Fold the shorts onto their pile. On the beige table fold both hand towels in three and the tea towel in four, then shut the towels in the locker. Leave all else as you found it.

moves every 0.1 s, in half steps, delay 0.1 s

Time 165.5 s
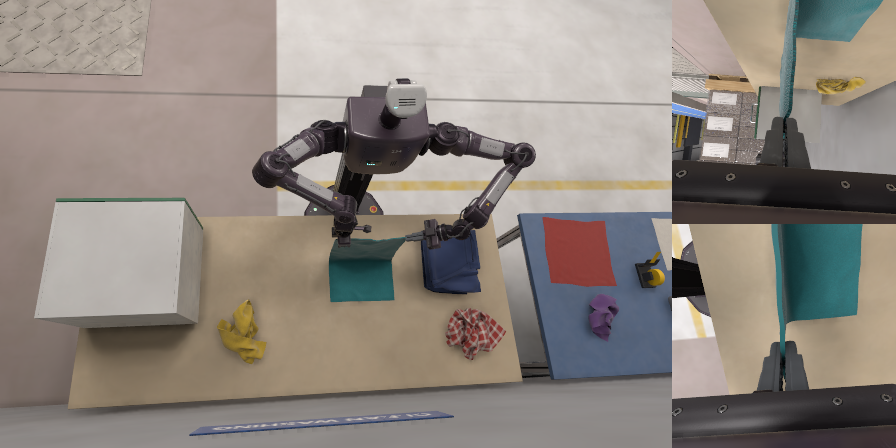C570 R550895368509600500505500400003e480794393 L614892371414551496504500400002e711828436

R495550555 L497550555500500496500
R497550555e495546484 L497550555500500496500
R497550555e487562485 L497552555
R497550555e489562487 L497550555500500496500
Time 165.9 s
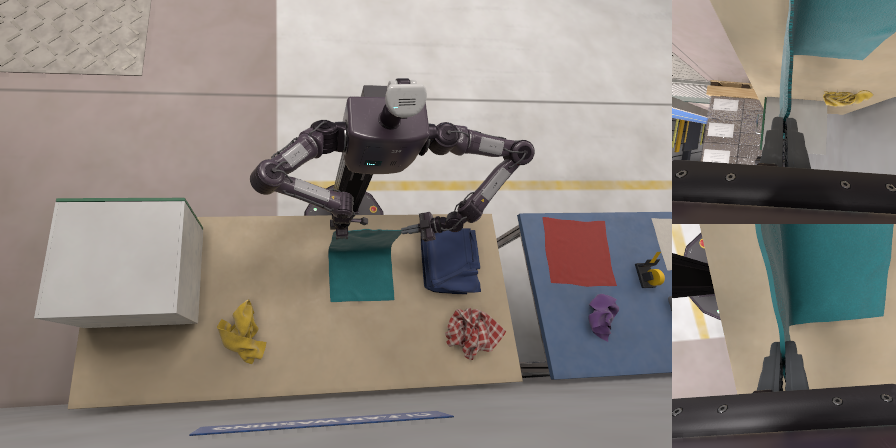C570 R549907380509600500505500400003e478802390 L614903382416554496505500400002e711829441

R497552555e495552488 L497550555
R497550555e497554490 L497550555500500496500
R497550555e497558492 L499550554
R497550555e505548489 L499550554500502496500
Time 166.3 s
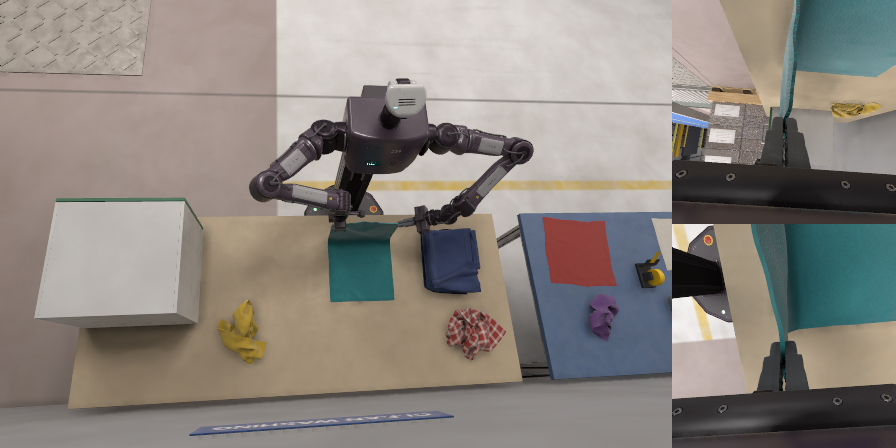C570 R549918391509600500505500400003e476815388 L613915394417556496505500400002e712831444

R497546553e503546492 L499548550
R497528532e498534498 L497528532500500498500
hold
L498500504
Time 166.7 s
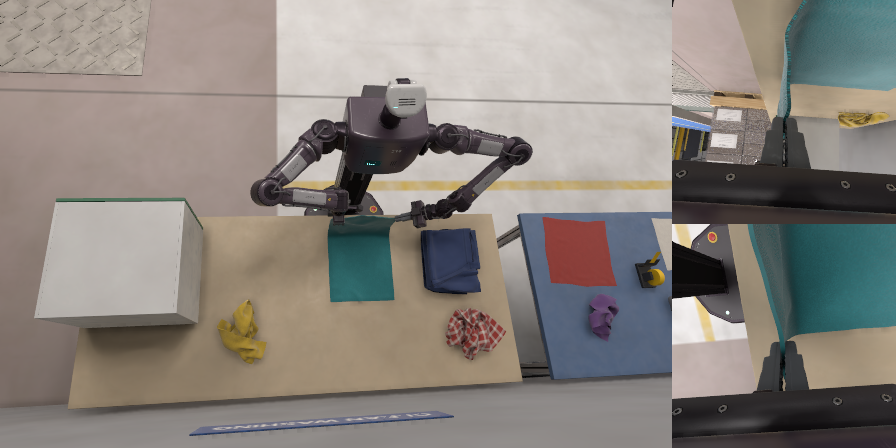C570 R548926400509600500505500400003e477824386 L613923402418557496504500400002e712832444

hold
hold
hold
L500498500
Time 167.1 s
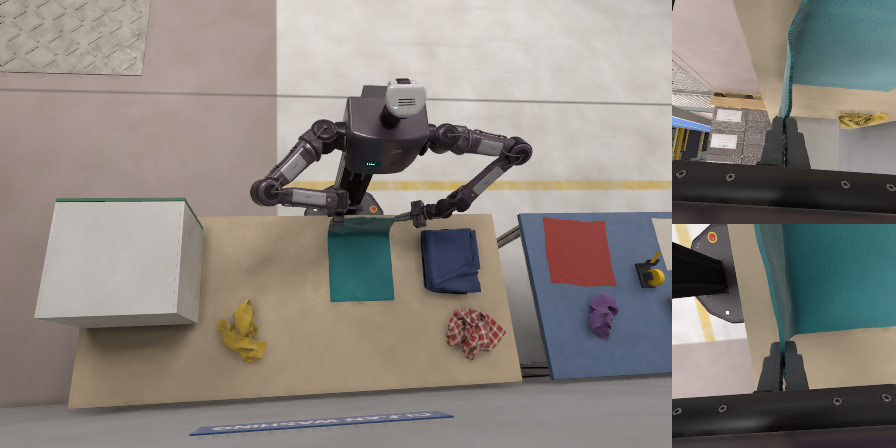C570 R548926399509600500505500400003e476825386 L613923402418557496504500400002e712832444

R500498498 L500498498
L500500498
hold
hold
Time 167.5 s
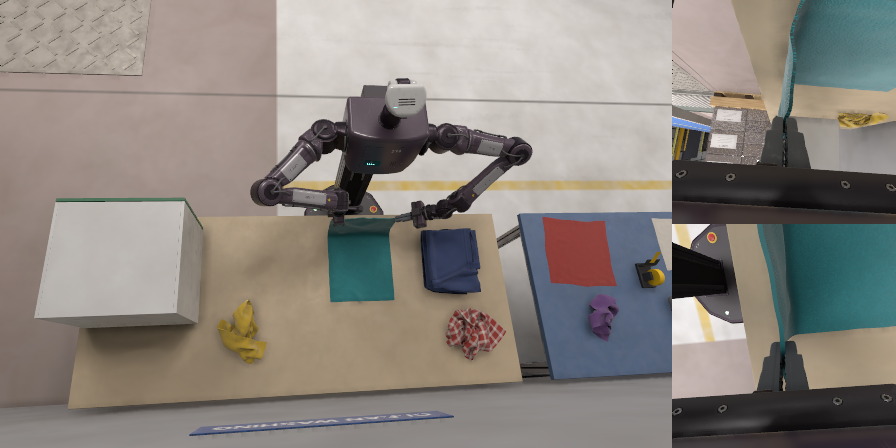C570 R549926399509600500505500400003e477824386 L613923402418557496504500400002e712832444

hold
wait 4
R498512480510500501500 L496512478510500497500
R496526460520500500500 L494524454522500494500
R495532450526500500500 L493532442526502494500e479518410
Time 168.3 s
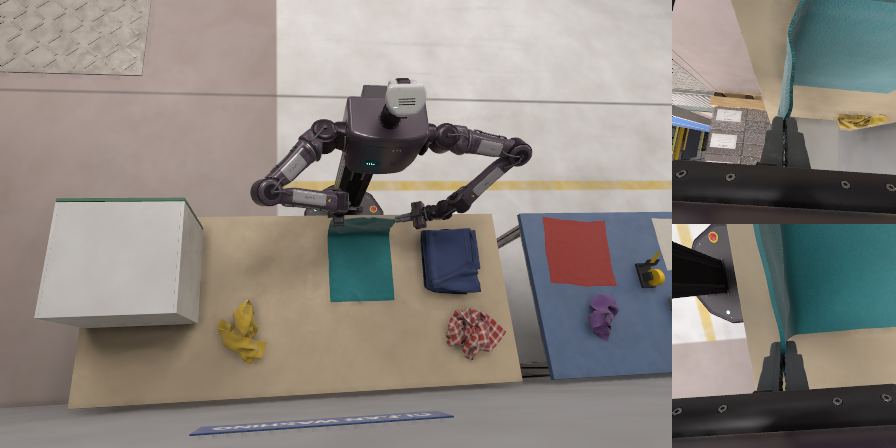C570 R548927398509600503505502400003e477825386 L613924400418558498505503400002e711833441

R495534452526500500500 L495534446524502494500e474516412
R498536456522500500500 L495536452520502494500
R498536460520500500500 L496538456518500494500
R498538462518500502500 L496540458516500495500
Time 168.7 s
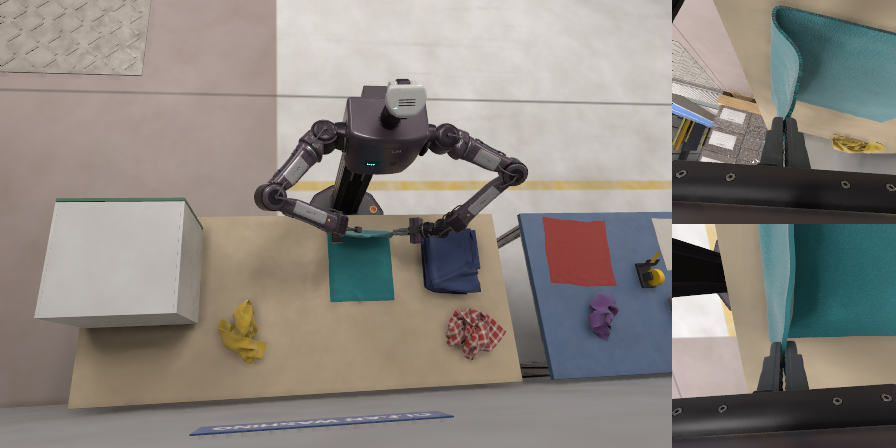C570 R548935386508597522505521402003e481827383 L612932388421561510504520402002e706837423

R498542460518502502500 L498544456516502495500
R498544460518502500500 L498546456514502495500
R497544464518500500500 L496546460514502495500
R497542470518500500500 L497544468514502495500
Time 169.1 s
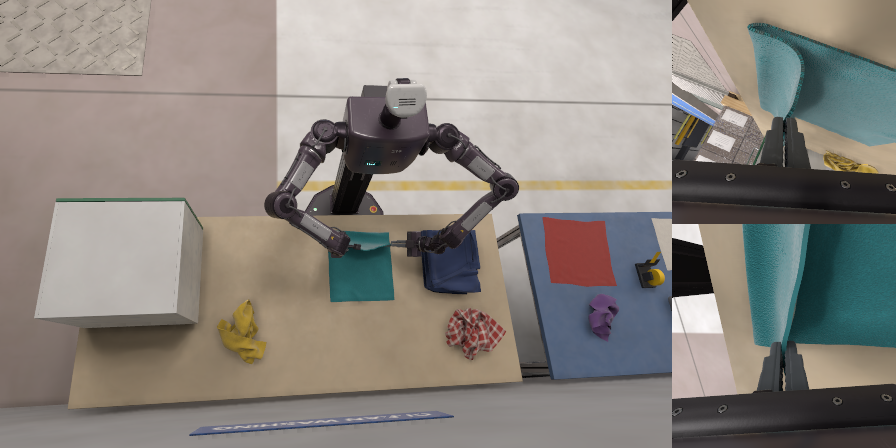C570 R548944377508593536504535407003e490833378 L612942378423562518504532405002e698842409

R498540474518500500500 L496540474514502495500
R496538478516500500500 L496538478514502495500
R496536480516500500500 L496538480514502495500
R498536484516500500500 L496538482514502495500
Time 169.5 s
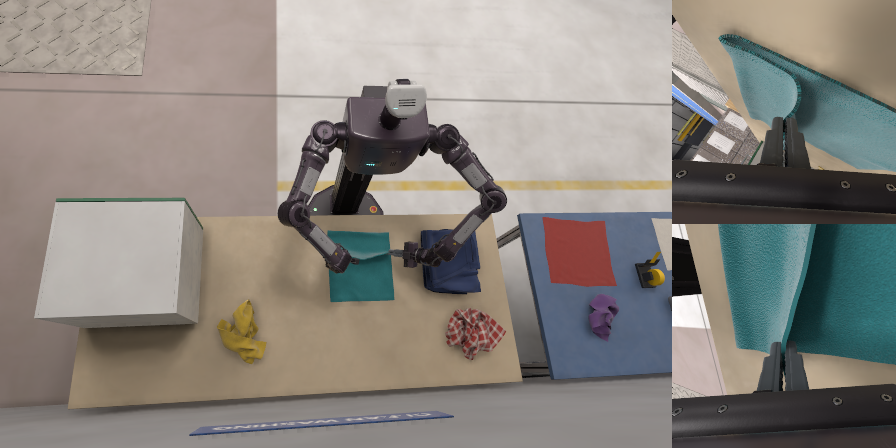C570 R548953371507587548504548412003e502841374 L611951371426562526503542409002e689848400

R499532488516500500500 L497534486514502495500
R499518494 L497520492
hold
hold
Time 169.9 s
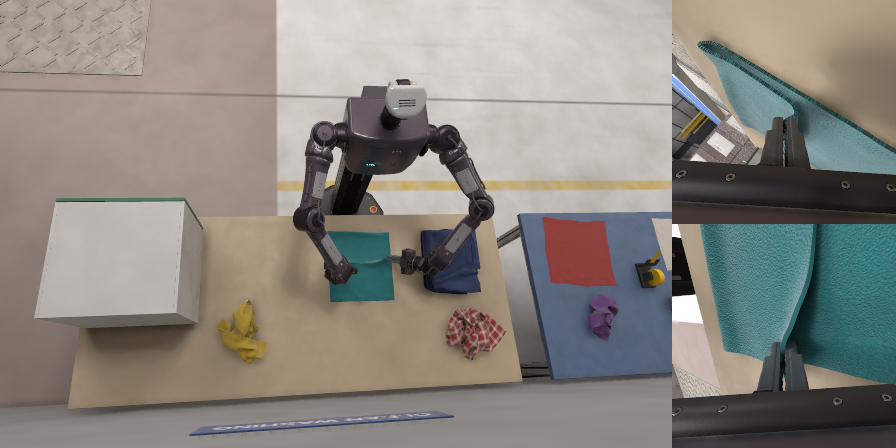C570 R548960367507582557504557418003e514848373 L610958367428561533503550413002e680853394

R498498504
hold
R498500502502500500510 L500498500500500500510
R498498500502500500508 L500498498500500500509
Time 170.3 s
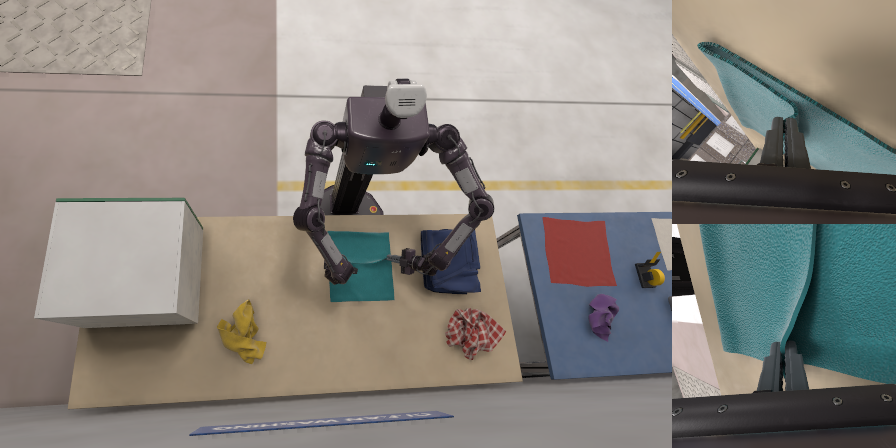C570 R548960367507582557503557418003e514848373 L611958368428562532504549413002e680853394

R498496496500500500516 L502498498500500500517
R499496494 L502498496
R499496490498500500510 L503498492500500498519
R500496482496500500500 L508498483498502496500
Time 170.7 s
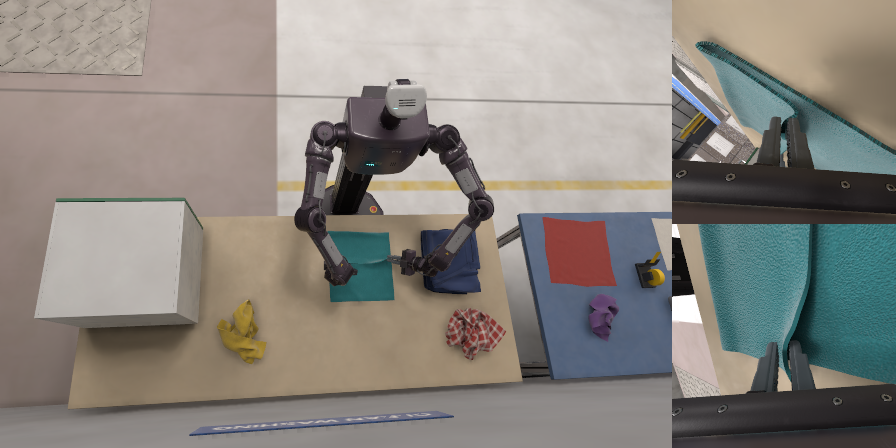C570 R548960366507582557503557418011e515848373 L611958366428561532503550413012e679853394

R499496472496500500512 L512498475498502496509
R499496464496500500500 L511496469498502496500
R498496460494500499503 L511494465495502494500
R498492460490500499500 L509490465493504491500
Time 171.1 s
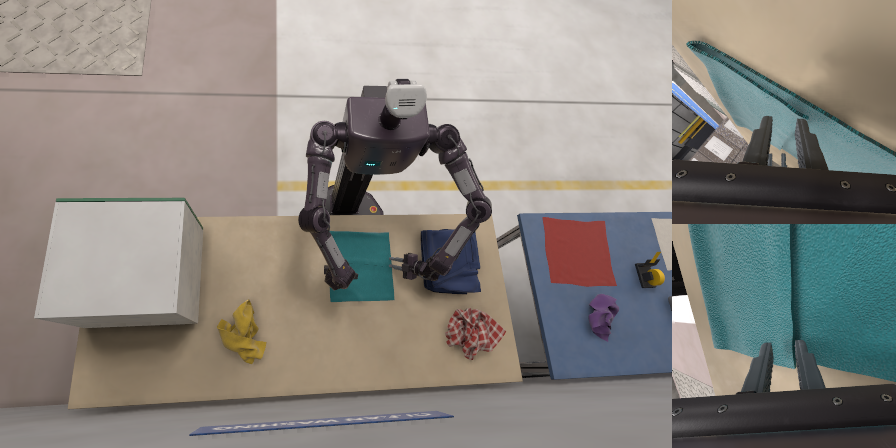C570 R548959360507583555503555417023e519848373 L613958361430564532504548412024e676852391

R499486464486500499500 L505486467491506485504
R497474464482500500500 L503476466488508479500
R497466464480500500505 L497466466486510475503
R496460462480500500500 L497460466484510475500
